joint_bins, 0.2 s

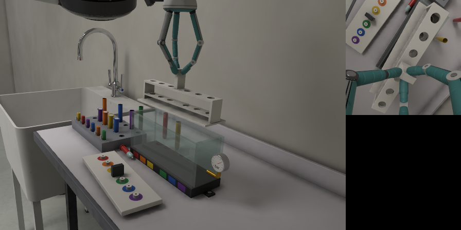R joints 59 71 -43 111 84 -108 46, 504 -458 295, 4 -1 -100, 98 -20 4, 10, tips 0 -9 198, 10 7 199, -10 7 199. Torso joints 485. Base. Camera -109 -895 411, 77 56 -30, 60 -80 5

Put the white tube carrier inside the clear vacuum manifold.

122 128 126 131 125 135 134 36 128 128 128 127 129 128 128 128 127 128 128 128 128
